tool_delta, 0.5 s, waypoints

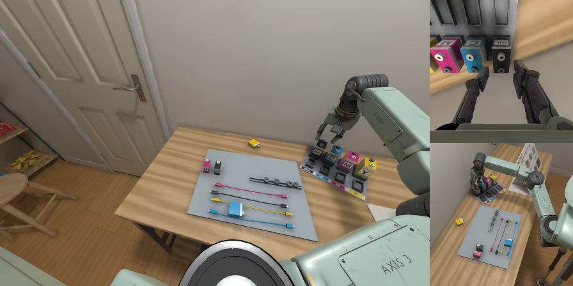R 484 403 471, 18 96 21, -76 0 65, 44. Base. Head 19 43. Camera 523, 0 68 73, 100 0 0

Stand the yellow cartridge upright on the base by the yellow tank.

R558556486482526558512 B500500500
